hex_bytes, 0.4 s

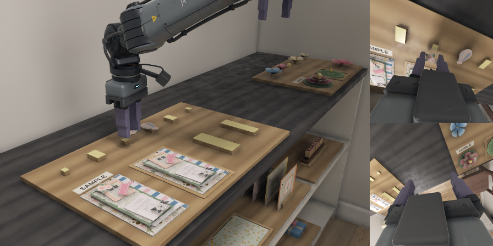R 287 158 1221, 0 100 0, 83 0 55, 94. L -128 362 785, 0 100 0, 46 0 89, 32. Base. Camera 1224, 0 40 91, 100 -1 0

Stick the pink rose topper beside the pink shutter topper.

80080080080080080000047F6817F8800800800B1C800800800
